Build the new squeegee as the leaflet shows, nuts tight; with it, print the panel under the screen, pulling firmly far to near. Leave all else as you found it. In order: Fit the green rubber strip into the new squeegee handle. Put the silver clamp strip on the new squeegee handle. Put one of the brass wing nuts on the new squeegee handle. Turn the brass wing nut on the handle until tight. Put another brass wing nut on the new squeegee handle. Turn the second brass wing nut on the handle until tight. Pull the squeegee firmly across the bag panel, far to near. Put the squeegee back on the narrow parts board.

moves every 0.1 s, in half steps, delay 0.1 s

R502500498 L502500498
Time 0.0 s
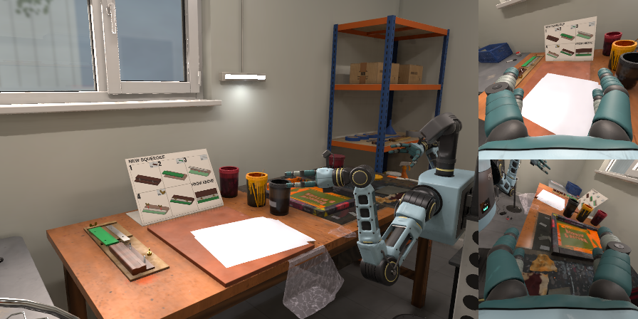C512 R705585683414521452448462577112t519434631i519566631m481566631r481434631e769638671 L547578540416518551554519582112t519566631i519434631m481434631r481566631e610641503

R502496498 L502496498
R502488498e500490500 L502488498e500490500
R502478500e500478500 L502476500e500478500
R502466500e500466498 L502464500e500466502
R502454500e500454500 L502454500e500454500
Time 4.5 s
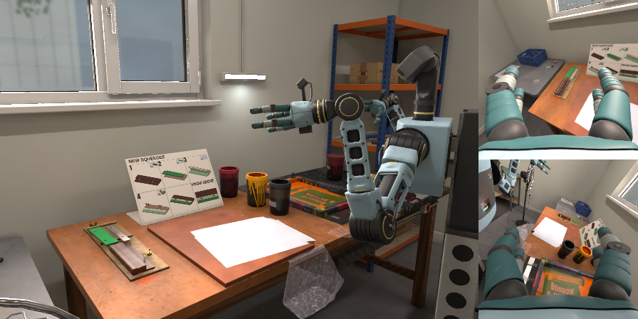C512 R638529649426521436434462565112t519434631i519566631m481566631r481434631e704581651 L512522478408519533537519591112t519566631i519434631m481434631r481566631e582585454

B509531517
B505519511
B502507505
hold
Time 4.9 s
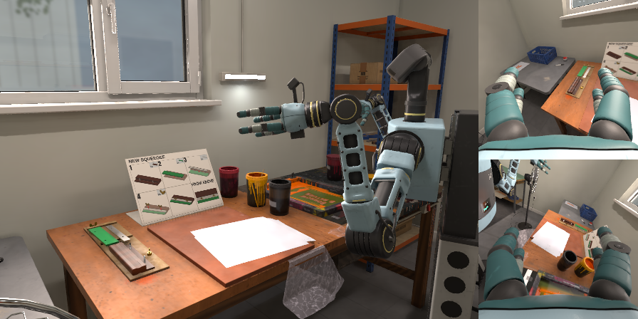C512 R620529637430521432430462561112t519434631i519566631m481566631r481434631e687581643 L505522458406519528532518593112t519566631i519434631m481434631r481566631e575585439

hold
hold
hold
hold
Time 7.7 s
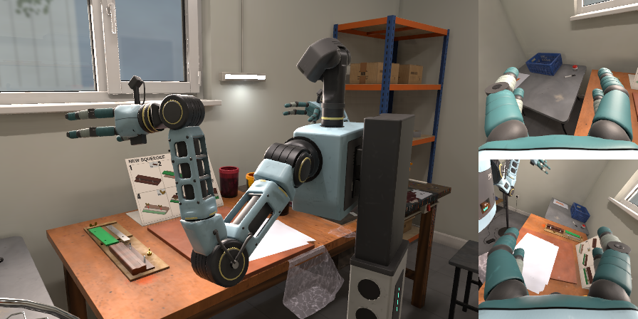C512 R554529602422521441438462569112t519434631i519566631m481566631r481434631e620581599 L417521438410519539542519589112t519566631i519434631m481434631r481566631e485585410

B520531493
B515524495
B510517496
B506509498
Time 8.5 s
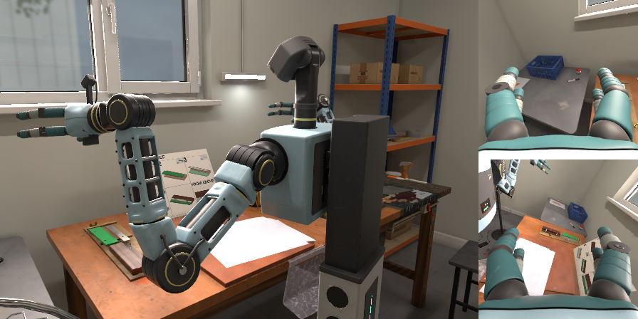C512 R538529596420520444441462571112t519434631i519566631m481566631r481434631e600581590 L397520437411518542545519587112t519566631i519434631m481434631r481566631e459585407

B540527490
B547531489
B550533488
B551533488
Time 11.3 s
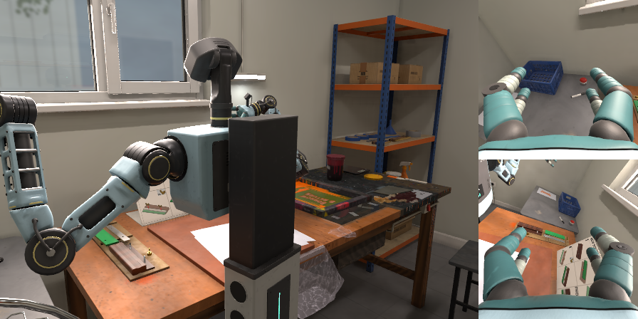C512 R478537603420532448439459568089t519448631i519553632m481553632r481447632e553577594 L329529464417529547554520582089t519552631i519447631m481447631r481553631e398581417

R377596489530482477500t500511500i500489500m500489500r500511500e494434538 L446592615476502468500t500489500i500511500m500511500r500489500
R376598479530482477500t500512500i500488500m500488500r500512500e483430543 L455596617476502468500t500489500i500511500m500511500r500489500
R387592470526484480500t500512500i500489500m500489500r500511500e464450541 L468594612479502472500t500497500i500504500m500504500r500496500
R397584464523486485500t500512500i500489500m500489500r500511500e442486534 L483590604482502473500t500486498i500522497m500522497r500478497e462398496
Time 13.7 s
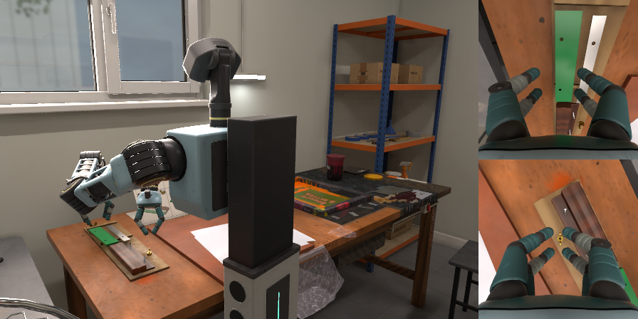C512 R421620524509589456402499480012t519486631i519514631m481514631r481486631e482584585 L364621556503600496577500564054t519535631i519466631m481466631r481534631e387574486

hold
R502506498 L504506501
hold
hold
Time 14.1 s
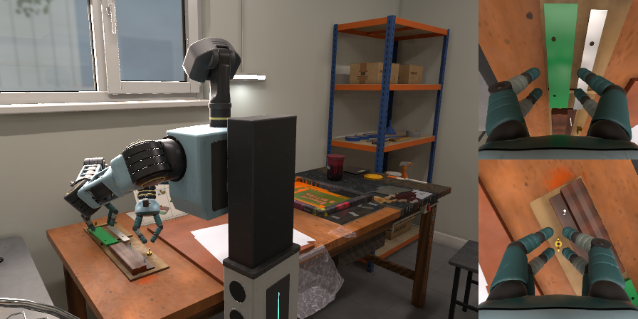C512 R420625522510589456402500479012t519486631i519514631m481514631r481486631e482586584 L366627557504600496577500564054t519535631i519466631m481466631r481534631e388576487

hold
hold
hold
R504498499 L503496497
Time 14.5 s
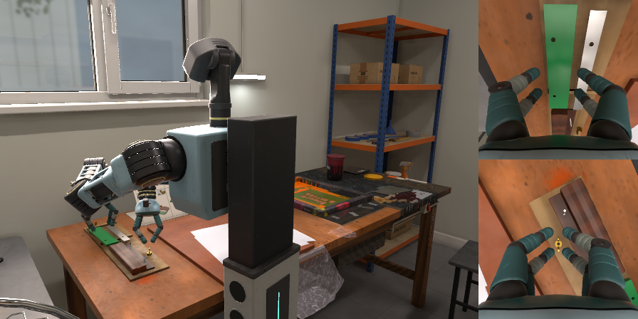C512 R420626522510589456402500479012t519486631i519514631m481514631r481486631e482586584 L366627558504600496577500564054t519535631i519466631m481466631r481534631e388576487

hold
hold
R502498500
Re501506494
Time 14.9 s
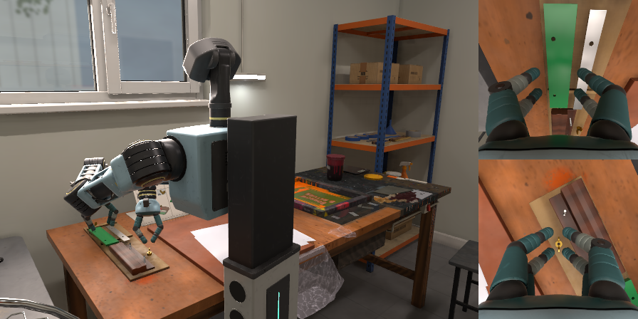C512 R421625522509589456402500479012t519486631i519514631m481514631r481486631e482586584 L366626557504600496577500564054t519535631i519466631m481466631r481534631e388576487

hold
hold
R502506500 L504510499
R502518500500498500500 L503528497
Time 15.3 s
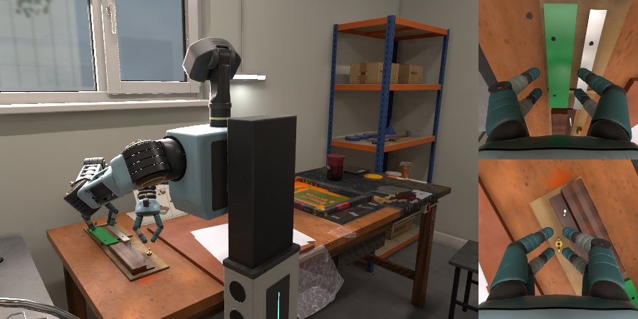C512 R420625522510589456402500479012t519486631i519514631m481514631r481486631e482586583 L366626557504600496577500564054t519535631i519466631m481466631r481534631e388576487

R500526500 L503540497
R500532500 L503542495
R500534500500498500500 L503538497
R502534500 L503534497
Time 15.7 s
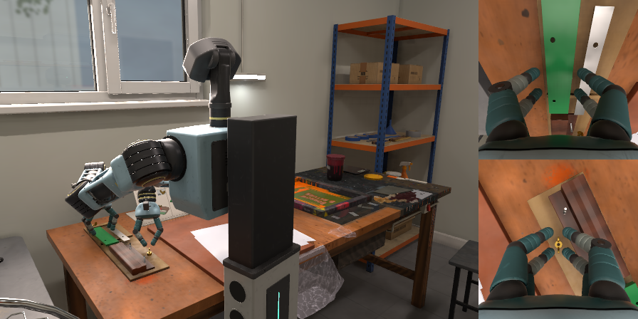C512 R420630523510589456402500478012t519486631i519514631m481514631r481486631e482588582 L366632557504600496577500564054t519535631i519466631m481466631r481534631e389578487

R502526500 L502524500
hold
hold
Rt500502500i500499500m500499500r500501500 Lt500499500i500501500m500501500r500499500
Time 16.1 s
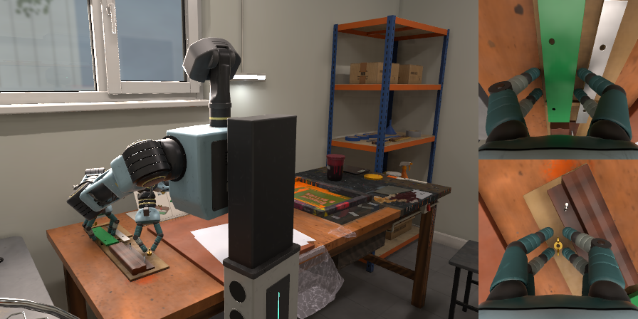C512 R420634523511589456403500477012t519486631i519514631m481514631r481486631e483588582 L366636557504600496577500564054t519535631i519466631m481466631r481534631e390579487

Rt500505500i500495500m500495500r500505500 Lt500495500i500505500m500505500r500495500
Rt500505500
Rt500505500i500495500m500495500r500505500 Lt500495500i500505500m500505500r500495500
Rt500505500i500495500m500495500r500505500 Lt500495500i500504500m500504500r500495500
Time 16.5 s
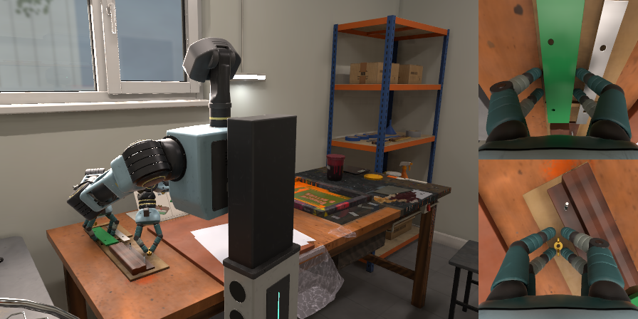C512 R420634523510589456403500477005t519490631i519511631m481511631r481489631e483588582 L366637557504600496577500564047t519532631i519469631m481469631r481532631e390579487

Rt500505500i500495500m500495500r500505500 Lt500493499i500511498m500511498r500489498
Rt500504498i500493497m500492497r500507497 Lt500480494i500531490m500531490r500469490
Rt500513492i500479487m500477487r500522487 Lt500469487i500545477m500545477r500455477
R502500500t500507496i500488493m500487493r500513493 Lt500471488m500543478r500457478
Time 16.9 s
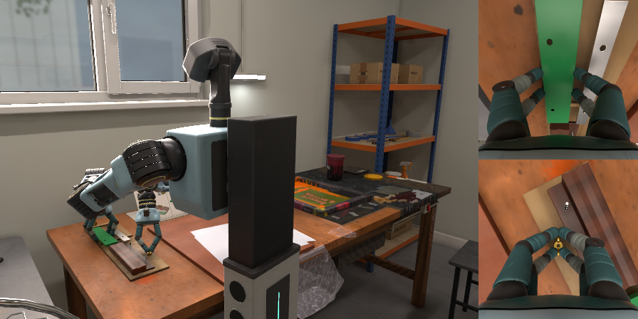C512 R420634523510589456403500477000t519494631i519506631m481508632r481492632e483588582 L366637557504600496577500564040t519528631i519472631m481472631r481528631e390579487

Rt500500499i500498499m500496498r500503498 L503498497t500474490i500540481m500539481r500461481
Ri500499499 Lt500477492i500536484m500536484r500464484
Rm500496498r500504498 Lt500479493i500534486m500534486r500467486
Lt500480494i500533487m500532487r500468488
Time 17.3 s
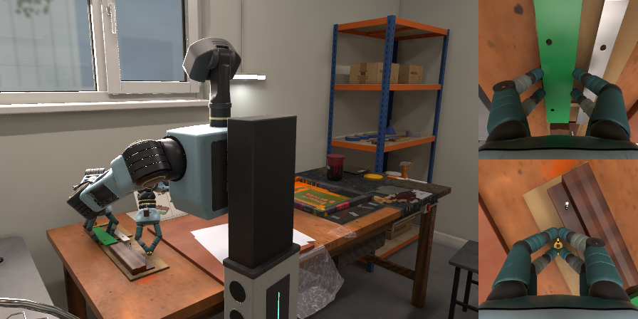C512 R420634523510589456403500477000t519493630i519506630m481508631r481492631e483588582 L367637557504600496577500564040t519528630i519472631m481472631r481528631e390579487

Lt500481494i500532488r500469488
L502498500i500531488m500531488r500470488
hold
hold
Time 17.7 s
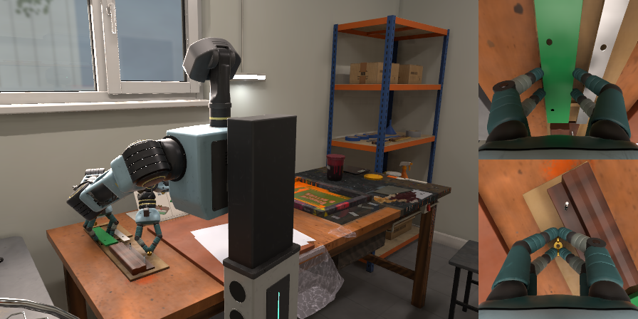C512 R420634523510589456403500477000t519493630i519507630m481508631r481492631e483588582 L367637557504600496577500564040t519528630i519472631m481472631r481528631e390579487

R502476500 L502476500
R505454503500506502500 L505454497
R518444514501528504500 L517432486e488496484
R530450526502554508500i500497499 L537426471
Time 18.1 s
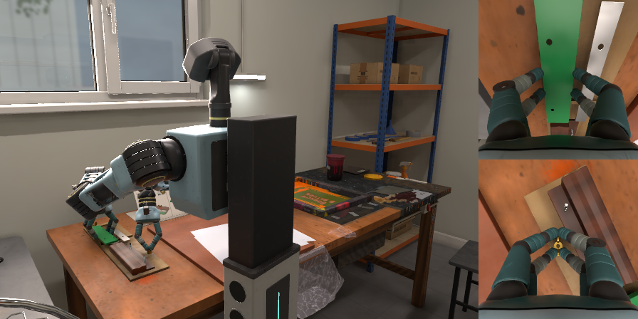C512 R420630523509589456402500479000t519493630i519507630m481508631r481492631e484587584 L367632557504600496577500564040t519528630i519472631m481472631r481528631e389578485

R543466537500576508500e599520549 L565442451500500502500e482518440
R551480544494590510500 L589466433500502502500e473514418
R553490545488596509500 L607488418500502502500e473510408
R554494547480596511500 L615500410500502500500e473498408
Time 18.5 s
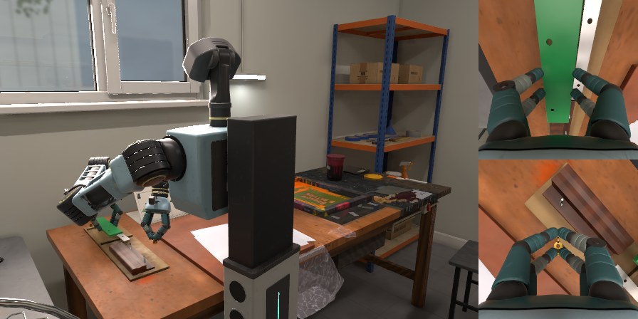C512 R426624529486589456402495521000t519493630i519507630m481508631r481492631e502591591 L377624549501600498577500564040t519528630i519472631m481472631r481528631e385580473

R551496544476590510500 L617504408500502498500e483500414
R548498540472580511500 L619504408500502498500
R540498532473564508500 L615504408
R530498526479548507500 L610504414500502498500
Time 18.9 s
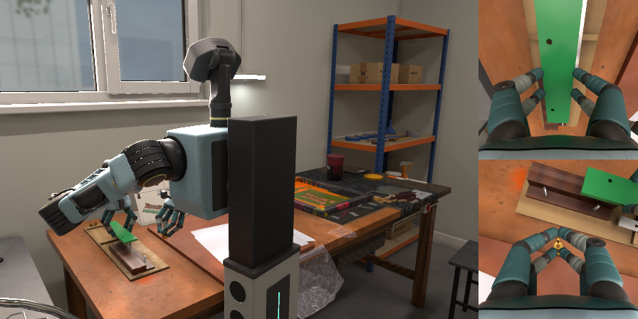C512 R433624536459581458425496565000t519493630i519507630m481508631r481492631e525592593 L395624535500600499578501563040t519528630i519472631m481472631r481528631e383581460

R518500516487530505500 L597504423
L580504437500500498500
L559510454500500498500e501498475
R502500500 L538518469e496494482
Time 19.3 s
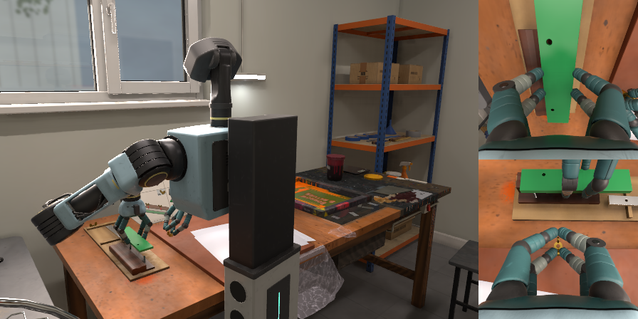C512 R436623539450577460437499577000t519493630i519507630m481508631r481492631e532591593 L410625523500600500578500562040t519528630i519472631m481472631r481528631e384583452

L521524483e498494490
L510528492
hold
L503512497
